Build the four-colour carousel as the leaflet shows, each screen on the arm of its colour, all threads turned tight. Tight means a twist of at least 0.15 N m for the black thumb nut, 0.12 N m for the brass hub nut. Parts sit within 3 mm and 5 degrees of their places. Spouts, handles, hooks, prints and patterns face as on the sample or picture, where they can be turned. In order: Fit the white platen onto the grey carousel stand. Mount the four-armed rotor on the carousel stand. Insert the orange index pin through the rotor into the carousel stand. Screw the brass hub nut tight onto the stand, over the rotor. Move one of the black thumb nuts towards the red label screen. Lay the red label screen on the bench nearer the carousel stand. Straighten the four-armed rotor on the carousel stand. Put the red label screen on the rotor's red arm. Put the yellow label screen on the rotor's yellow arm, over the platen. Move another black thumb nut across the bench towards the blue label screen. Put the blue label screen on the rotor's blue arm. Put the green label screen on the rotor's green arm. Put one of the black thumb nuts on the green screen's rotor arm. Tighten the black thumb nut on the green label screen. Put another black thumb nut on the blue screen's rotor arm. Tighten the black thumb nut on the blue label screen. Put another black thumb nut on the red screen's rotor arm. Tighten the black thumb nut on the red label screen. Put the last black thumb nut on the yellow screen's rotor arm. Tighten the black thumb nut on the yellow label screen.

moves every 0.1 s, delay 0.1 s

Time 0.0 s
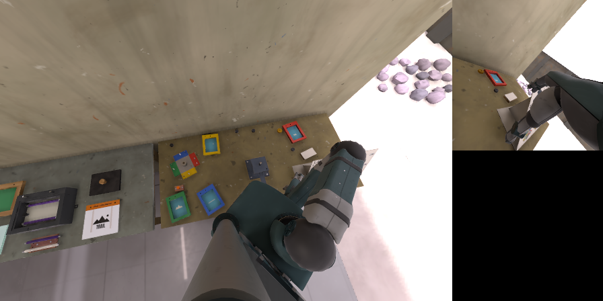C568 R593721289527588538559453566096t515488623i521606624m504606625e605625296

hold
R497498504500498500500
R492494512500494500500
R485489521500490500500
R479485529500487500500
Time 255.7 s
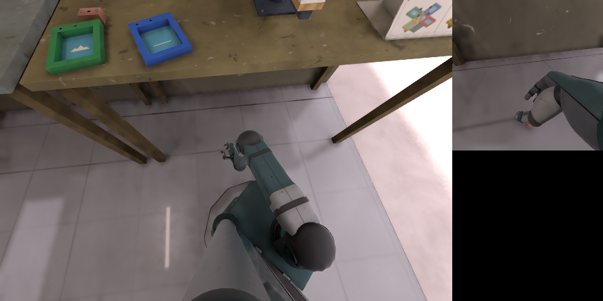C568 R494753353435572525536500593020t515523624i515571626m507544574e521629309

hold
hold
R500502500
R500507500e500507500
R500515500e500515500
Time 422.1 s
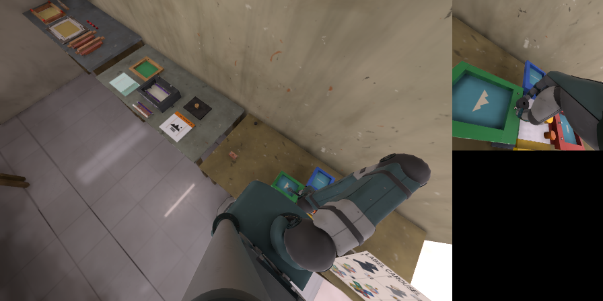C568 R613737275500600500584500554012t517529624i516565625m507545562e623605277

R500505499
R500506499
R500506500
R501506500
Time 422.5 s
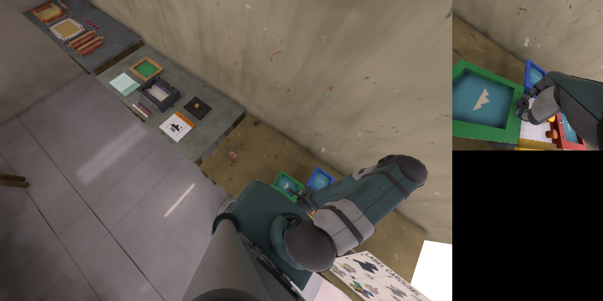C568 R613739275500600500585500553012t517529624i516565625m507545562e624607277

R500505500
R500503500
R500501500
hold
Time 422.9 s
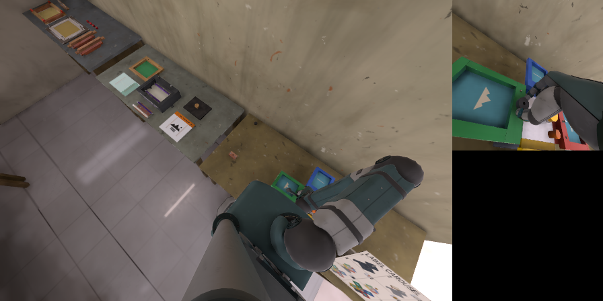C568 R613741275500600500585500553012t517529624i516565625m507545562e624609277

hold
R499500499499499501500t500508498i501492498
R497500499497498501500t500501500i500499500
R497499499497497502500t500498500i500502500
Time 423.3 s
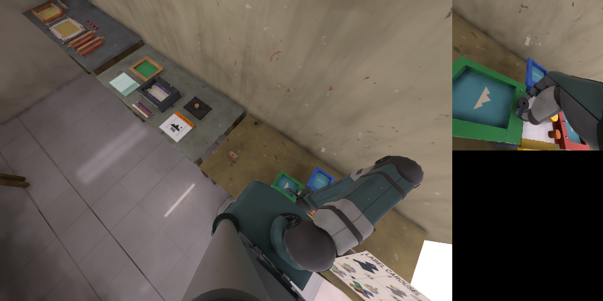C568 R613741275500600500584501554012t517529624i516566625m507545562e624609277

R496499498496496502500t500496500i500503500
R496499498496496501500t499489500i500508500m500499502
R496499498497497501500i500508499m500499506
R497499498497497501500i500507499
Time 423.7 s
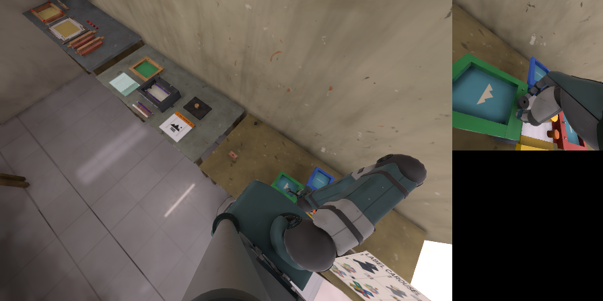C568 R612741274498600494581505558019t517525624i515573626m507545563e623607277

R498499499497497501500t499496501i500505500m500500506
R498500500498498501500i500501500m499500506
R499500500i500498500m499500506
Ri500497500
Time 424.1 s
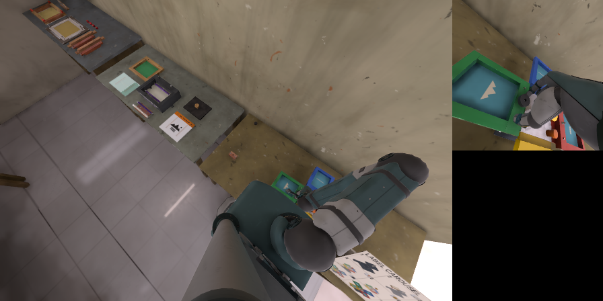C568 R610741273496599490579509561030t515517625i515580625m507544570e623605278

Rm500500502
R501500499i500497501
R504500496500502500500
R506500494i500497500
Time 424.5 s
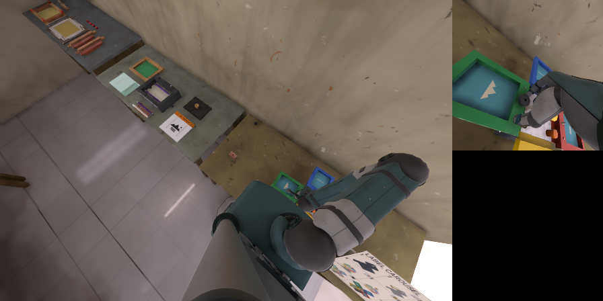C568 R611741273496599490579509561030t515516625i515578626m506544574e623605277

R506500502500500500500
R504500511500497500500i500500499
R501499511500497500500i500501500
hold
